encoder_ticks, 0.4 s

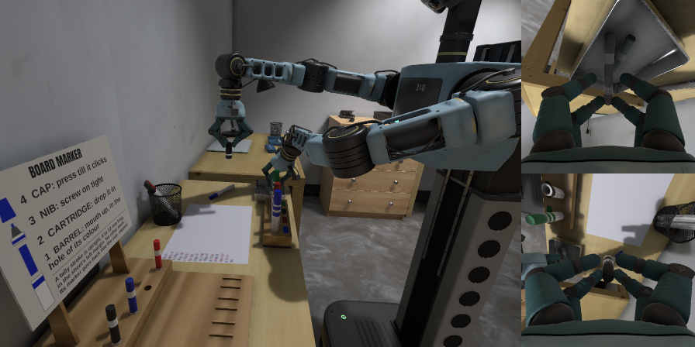R joints 97 6 -94 46 -83 92 -157, 599 -66 216, 1 0 -100, 96 28 1, 16, tips 19 -16 109, 19 16 109, -19 15 130, -19 -14 129. L joints 66 -7 -91 74 49 -55 -58, 458 -220 56, 32 -46 -83, 82 57 0, 30, tips 19 23 131, 19 -23 131, -19 -12 128, -19 12 128. Torso joints 640. Base. Camera 490 722 415, 1 -94 -34, -100 -3 4
3153,2121,980,2575,1104,3097,266,16,19,-16,109,19,16,109,-19,15,130,-19,-14,129,2796,1973,1010,2887,2601,1421,1393,30,19,23,131,19,-23,131,-19,-12,128,-19,12,128,640,0,0,2048

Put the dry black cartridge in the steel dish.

3154,2121,980,2576,1104,3097,266,16,19,-16,109,19,16,109,-19,0,123,-19,0,123,2781,1935,1004,2812,2600,1453,1369,30,19,24,131,19,-23,131,-19,-7,126,-19,7,126,640,0,0,2048
